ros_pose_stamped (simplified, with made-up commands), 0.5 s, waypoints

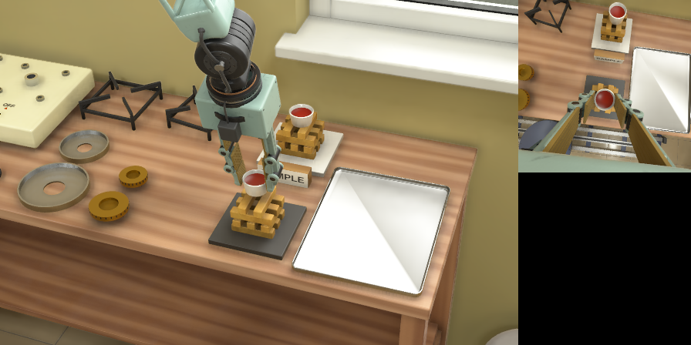R 474 553 137, 0 26 -97, 100 0 0, 50. Base. Camera 960 -603 1131, -30 73 -62, 94 35 -4
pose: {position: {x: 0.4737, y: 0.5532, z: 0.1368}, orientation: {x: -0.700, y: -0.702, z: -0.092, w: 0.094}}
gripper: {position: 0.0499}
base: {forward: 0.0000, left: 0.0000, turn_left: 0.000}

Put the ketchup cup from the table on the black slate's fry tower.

pose: {position: {x: 0.4740, y: 0.5537, z: 0.1211}, orientation: {x: -0.700, y: -0.702, z: -0.093, w: 0.093}}
gripper: {position: 0.0662}
base: {forward: -0.0001, left: 0.0000, turn_left: 0.000}
